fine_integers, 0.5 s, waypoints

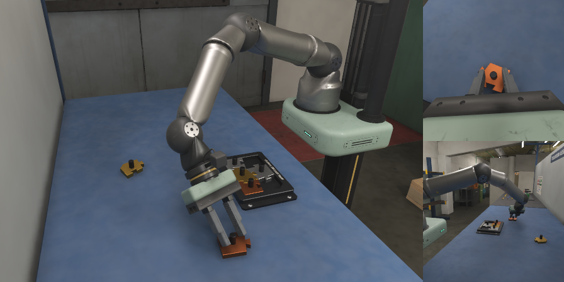R 549 483 32, -25 63 -73, 93 37 0, 33. Base. Camera 748 951 517, -28 -84 -47, -95 31 0
54943,48311,3206,-13865,-20366,-5417,3335,0,0,0

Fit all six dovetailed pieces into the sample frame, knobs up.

54914,48336,3229,-13865,-20363,-5428,35,-1,-58,0
